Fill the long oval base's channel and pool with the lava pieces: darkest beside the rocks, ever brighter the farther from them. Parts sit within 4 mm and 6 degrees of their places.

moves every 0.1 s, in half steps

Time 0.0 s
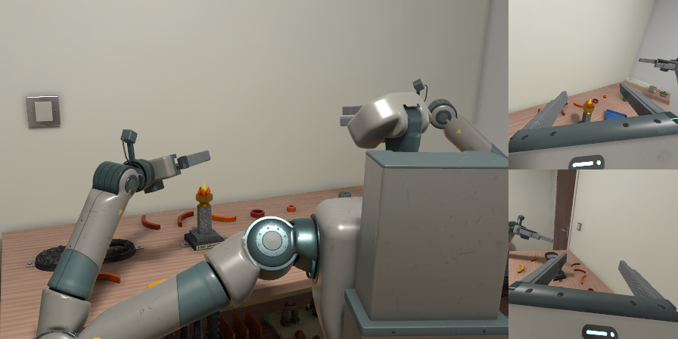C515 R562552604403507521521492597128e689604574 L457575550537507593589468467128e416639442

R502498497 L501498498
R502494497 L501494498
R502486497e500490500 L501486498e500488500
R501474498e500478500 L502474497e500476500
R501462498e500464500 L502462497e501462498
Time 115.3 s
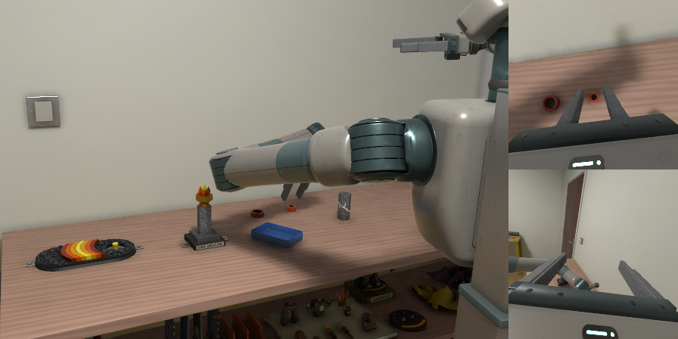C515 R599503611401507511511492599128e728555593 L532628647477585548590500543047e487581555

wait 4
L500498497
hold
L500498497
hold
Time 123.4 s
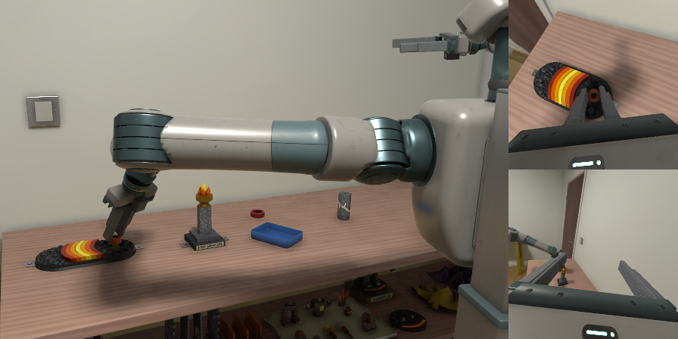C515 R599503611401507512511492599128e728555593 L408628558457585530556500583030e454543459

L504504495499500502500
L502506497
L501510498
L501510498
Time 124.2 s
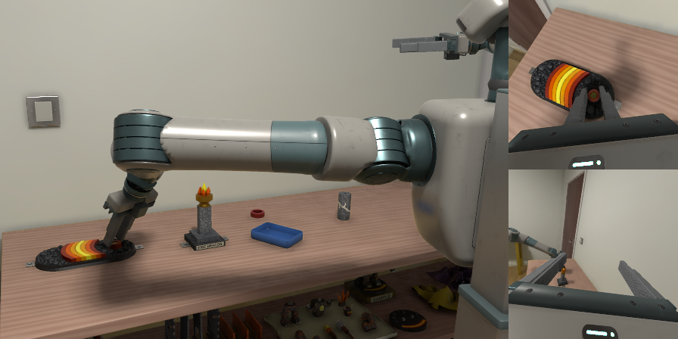C515 R599503611401507511511492599128e728555593 L408632558457585529557500583030e453544460

L503504500
hold
hold
L501500498500500500510
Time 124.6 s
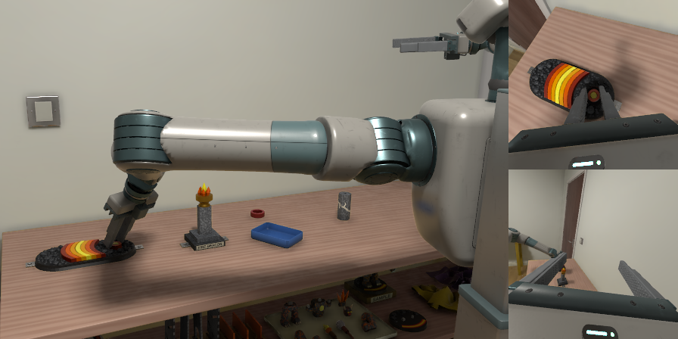C515 R599503611401507512511492599128e728555593 L408633558456585529556500583030e453544460

L501500498500500500506
hold
hold
L503484500
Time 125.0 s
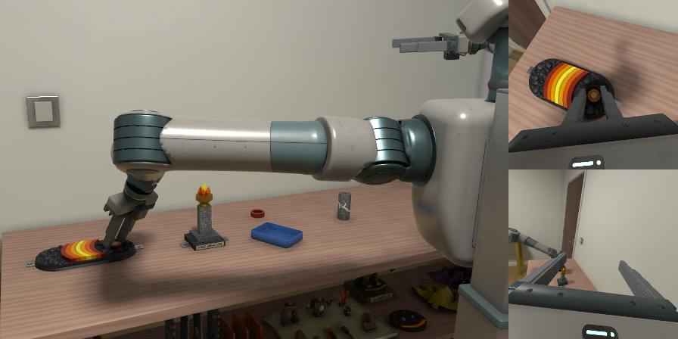C515 R598503611401507511511492599128e728555593 L408633558456585529556501583036e453544460

L504464498
L506448509502502501500
L512442531500504500500
L521446563500508500500
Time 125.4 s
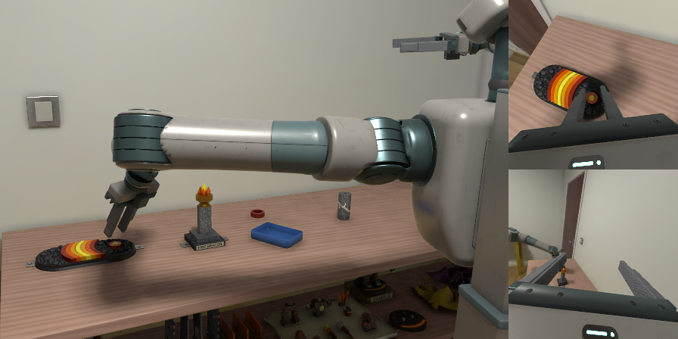C515 R599503611401507512511492599128e728555593 L409625561457585530558500582036e453544459

L530454591500510500500
L538464610500512500527
L544472619500512500500
L548482620500514500500
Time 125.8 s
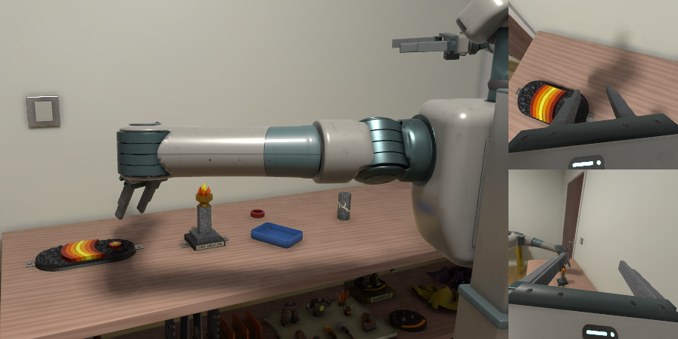C515 R598503611401507512511492599128e728555593 L415619581460585533564500577063e451551472

L553488621502514501500
L558492617502514501500
L565494615502514501500
L574496609502516501500e512534598
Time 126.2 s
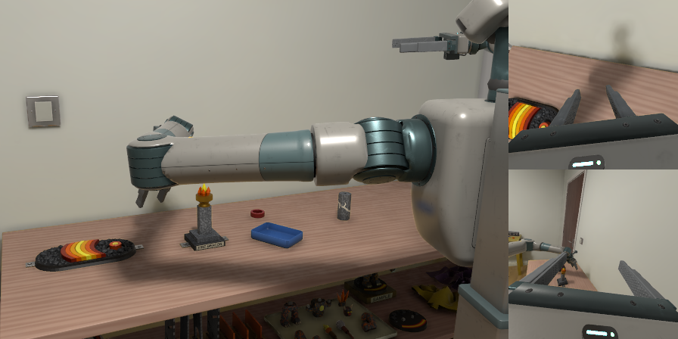C515 R599503611401507512511492599128e728555593 L426619602463585537570500571063e452560490

L584498602502516501500
L593496593502516501500
L600496584500516500500
L609496575500516500500
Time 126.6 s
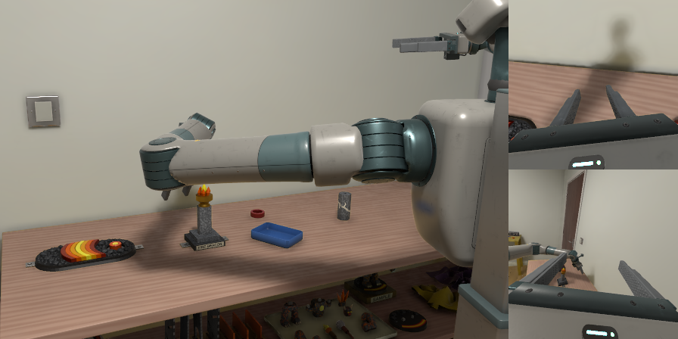C515 R599503611401507512511492599128e728555593 L440619617466585540576500565063e455565505

L615496563500516500500
L622496553500516500500
L628496542500516500500
L630498533500516500500
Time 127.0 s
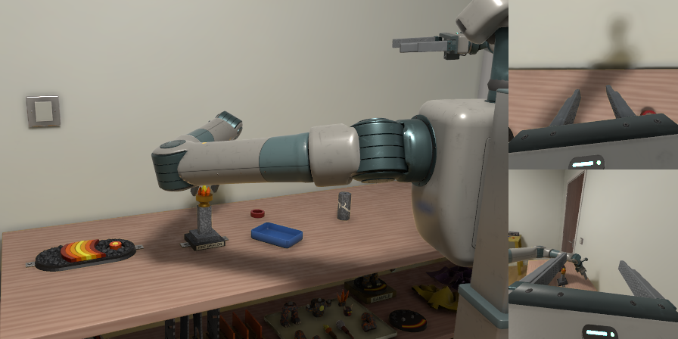C515 R599503611401507512511492599128e728555593 L461618628470585543582500557063e459569517

L631502524500516500500e524514552
L630508519501514498500e525516551
L629514513500514500500e526516552
L624524510500512500500
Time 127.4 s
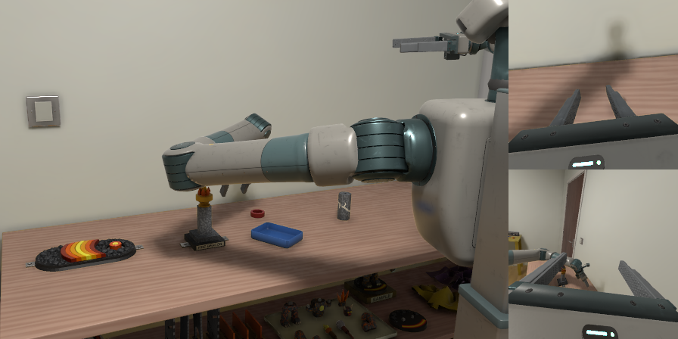C515 R599503611401507512511492599128e728555593 L487621632474585546588500548063e463571525

L612534506500512500500
L592536503501510498500
L566534501
L543524499500504500500
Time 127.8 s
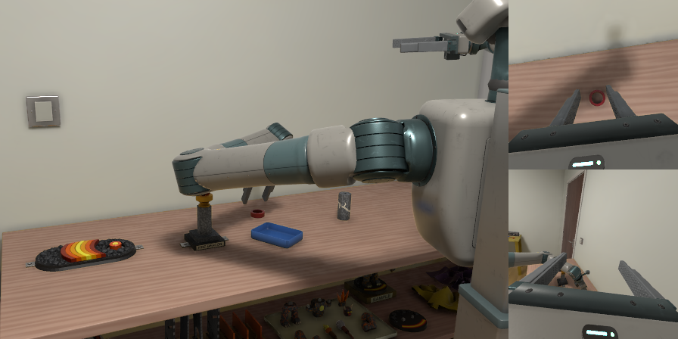C515 R599503611401507511511492599128e728555593 L501626633477585547590500544063e467576532

L523516499
hold
hold
hold
hold
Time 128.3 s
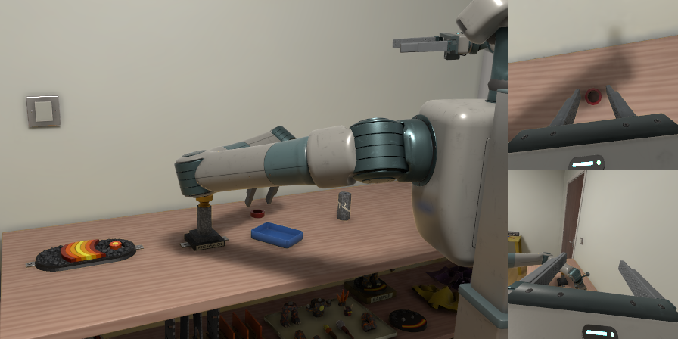C515 R599503611401507511511492599128e728555593 L504629633477585547590500543063e468578533

hold
hold
L500500497
hold
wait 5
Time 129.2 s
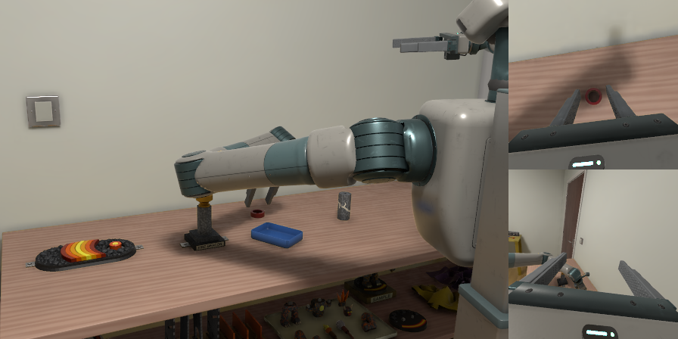C515 R599503611401507512511492599128e728555593 L504629633477585547590500543063e468578533

L498508496
L495518496
L497524498
L498522499501500498500
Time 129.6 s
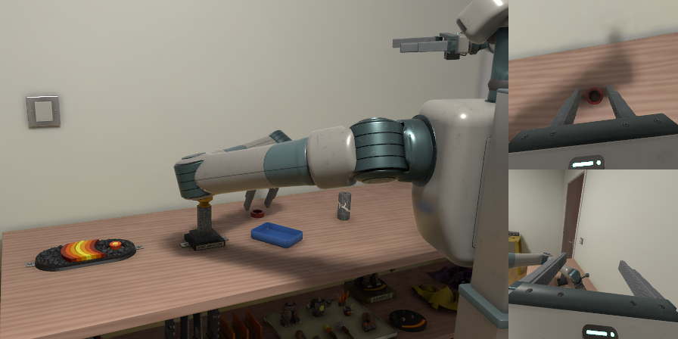C515 R599503611401507511511492599128e728555593 L503632633477585547590500543063e468579532

L501516498
L500512497
hold
L501502498
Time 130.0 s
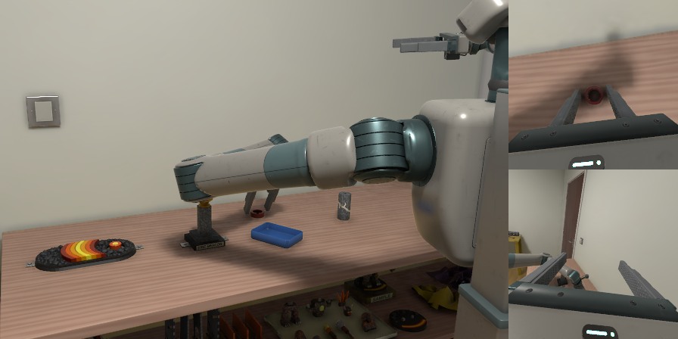C515 R599503611401507511511492599128e728555593 L503635633478585548590500543063e468580532

hold
L501498498500500500477
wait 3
L501498498500500500493
L501498498500500500504
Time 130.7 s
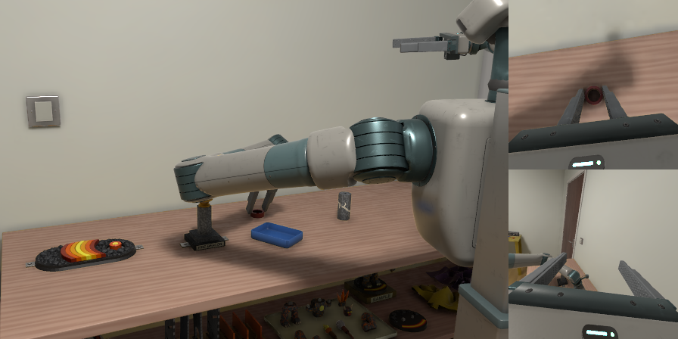C515 R599503611401507511511492599128e728555593 L503635633478585547590500543045e468580532

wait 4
L501470498
L498444499
L478430496
L454438496500498500500
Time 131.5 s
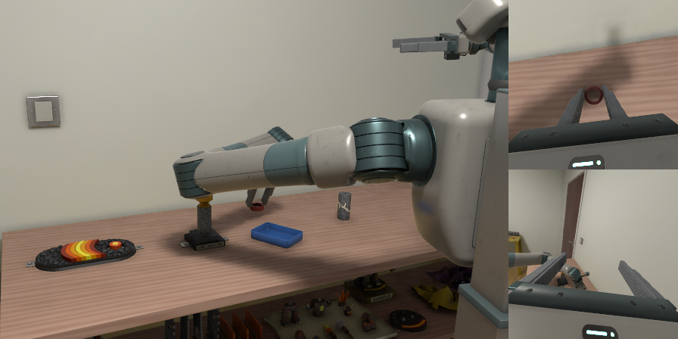C515 R599503611401507511511492599128e728555593 L502628633478585547590500543045e467577532

L420450494500496500500
L394458492500494500500e471464459
L378466490500492500500
L372472485502492501500
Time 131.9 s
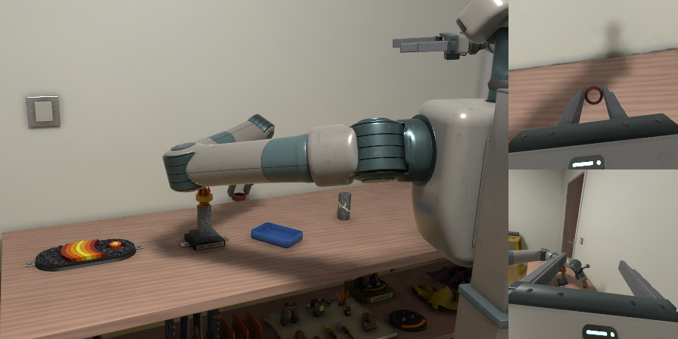C515 R599503611401507511511492599128e728555593 L485620632476585546589500546045e462571525

L373482481502492501500
L372490475502492501500
L374494469
L375496460499492502500
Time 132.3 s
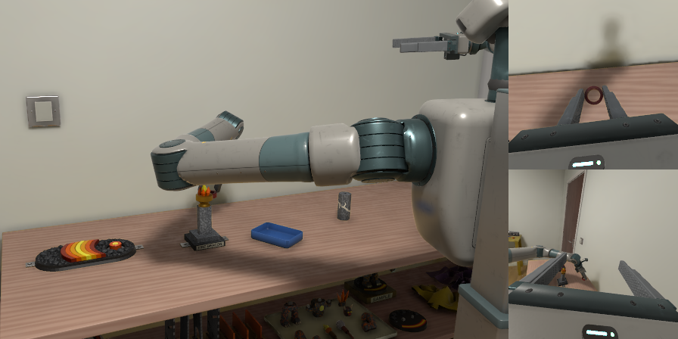C515 R599503611401507512511492599128e728555593 L462618628474585546587499550045e458568515

L381496449499492502500
L387496441502492501500
L392496428502492501500
L399498418502492501500
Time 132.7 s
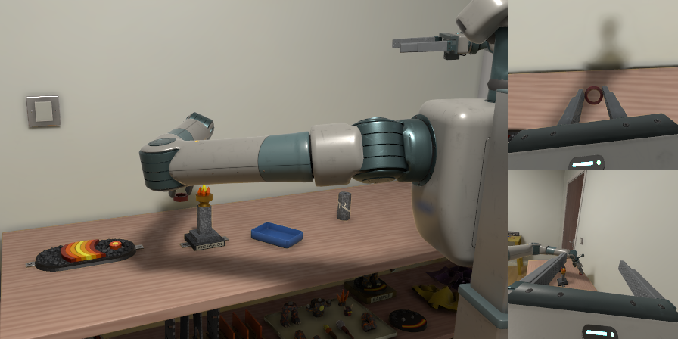C515 R599503611401507511511492599128e728555593 L443618620472585545585500553045e454565503

L409496408499492502500
L417498400500492500500
L428496392500492500500
L434496387500492500500
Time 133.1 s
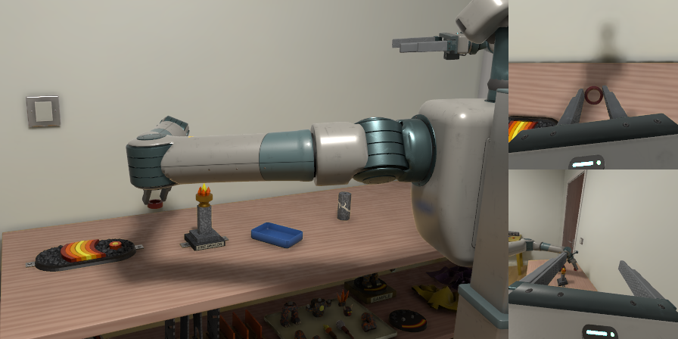C515 R598503611401507511511492599128e728555593 L426618603470585543582500558045e451559486

L443498381498492499500
L450502379498492499500
L456512378498492499500
L460518379500494500500e511450414
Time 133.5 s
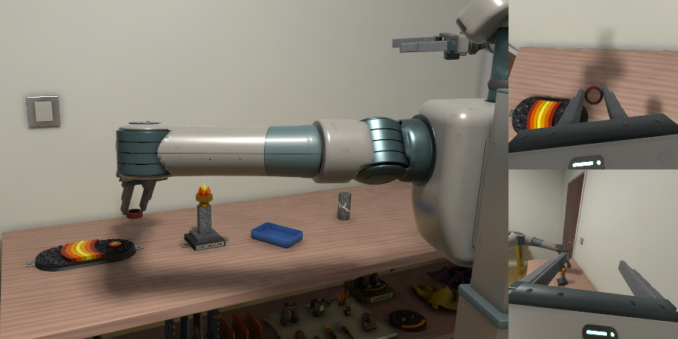C515 R599503611401507511511492599128e728555593 L415619580468585541578500562045e452549469

L466528388500494500500
L472534403
L480534426500496500500
L488530449
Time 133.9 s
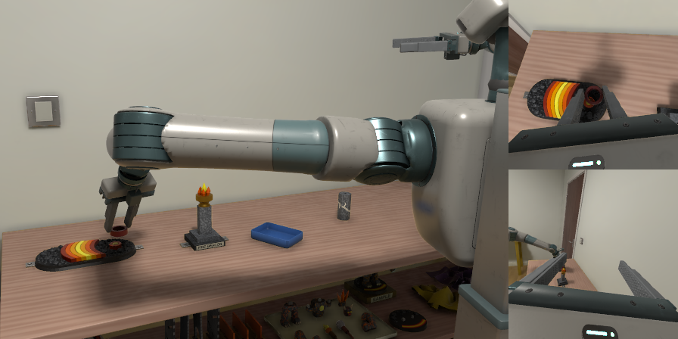C515 R599503611401507511511492599128e728555593 L409625562467585541577500564045e454542456

L494520471
L498512486
hold
hold
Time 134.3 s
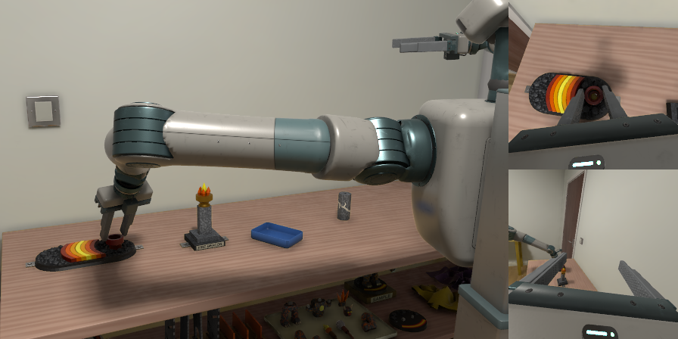C515 R599503611401507511511492599128e728555593 L408628558466585540576500565045e455540455

hold
hold
hold
L504496498
hold
hold
L503496500
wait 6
L502498497
L502500497
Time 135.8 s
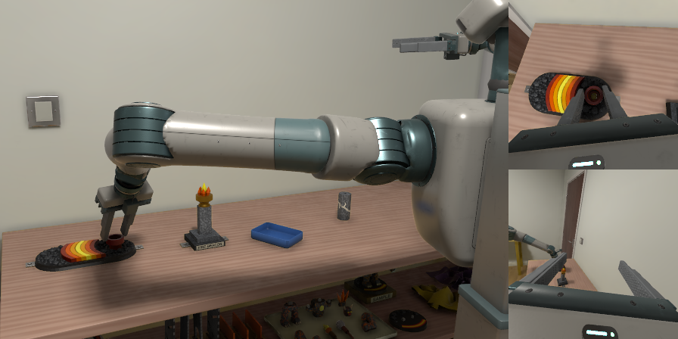C515 R599503611401507512511492599128e728555593 L408628558466585540576500565045e455540455

L502504497
L503508500
L503510500
L501510498
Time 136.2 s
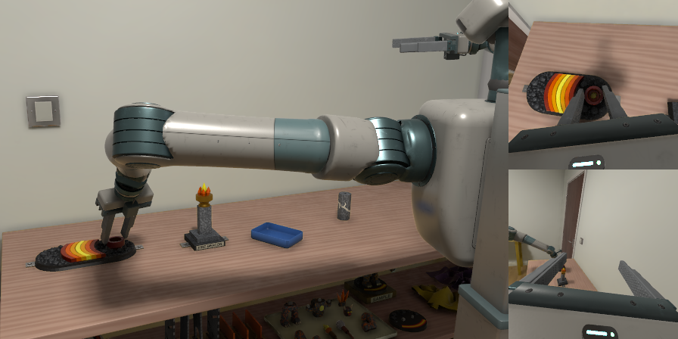C515 R599503611401507512511492599128e728555593 L408630558466585540576500565045e455541455

L501510498
L501510498
L504510498
L504510498
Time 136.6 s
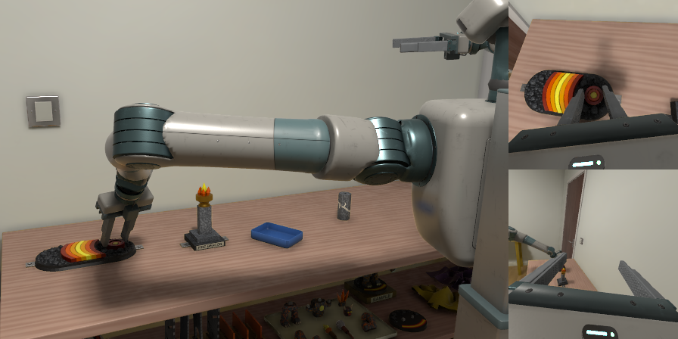C515 R599503611401507511511492599128e728555593 L408632558466585540576500565045e454541456

L503508500
hold
hold
L501500498500500500510
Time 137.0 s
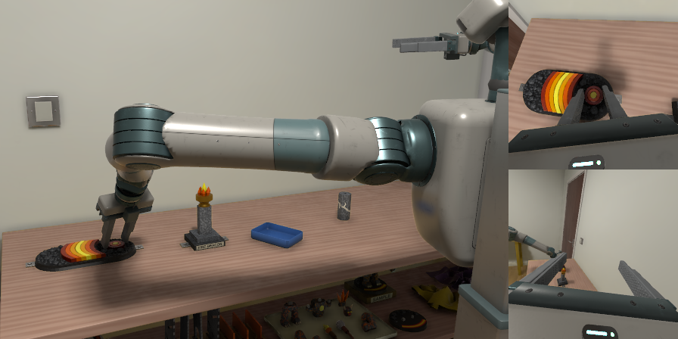C515 R599503611401507511511492599128e728555593 L408633558466585540576500565048e454541456

L501500498500500500506
L501498498
L501486498
L504472495
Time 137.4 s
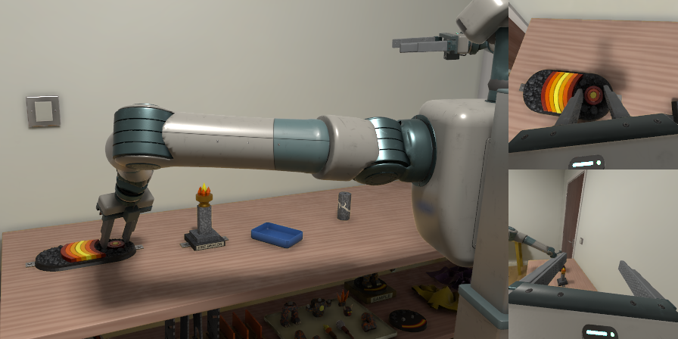C515 R598503611401507512511492599128e728555593 L408632558466585540576500565051e454541456

L517456477
L533448455
L548444431
L555446422500500500539e534450423
